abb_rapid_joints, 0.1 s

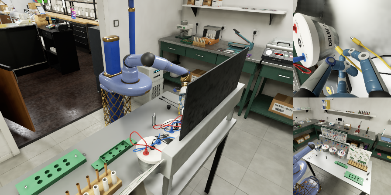R joints -153 -68 -113 104 -106 85 -45, 601 22 64, 41 -49 -77, -40 67 -63, 17, tips 0 28 103, 9 5 145, -9 6 145. Torso joints 579. Base. Camera 1104 -984 794, -56 65 -51, 75 66 2
MoveAbsJ [-152.7,-67.5,-113.4,104.4,-105.9,85.4,-44.9], vmax, fine, tool0;
g_MoveTo 17.2;
Set_thumb [0.0,28.3,102.5];
Set_index [9.5,5.5,144.6];
Set_middle [-9.0,5.5,144.8];
Set_torso [579.1];
Set_base [0.0,0.0,0.0];

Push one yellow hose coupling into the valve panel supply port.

MoveAbsJ [-144.0,-63.3,-106.0,113.3,-108.3,77.2,-52.1], vmax, fine, tool0;
g_MoveTo 2.2;
Set_thumb [0.0,28.1,101.9];
Set_index [-0.1,5.3,140.3];
Set_middle [-0.2,4.7,140.9];
Set_base [0.1,0.0,0.0];
